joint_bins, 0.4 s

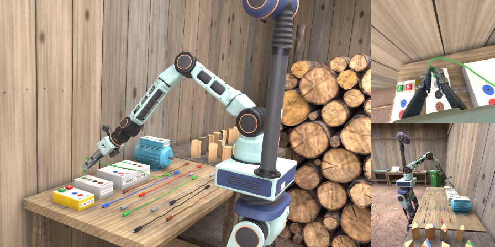R joints 4 54 22 98 33 -18 -39, 724 150 119, 69 15 -71, 12 -99 -10, 13. Torso joints 427. Base. Camera -438 1335 646, 49 -85 -19, -86 -51 6

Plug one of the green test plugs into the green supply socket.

128 130 128 127 128 128 128 13 128 128 128 128
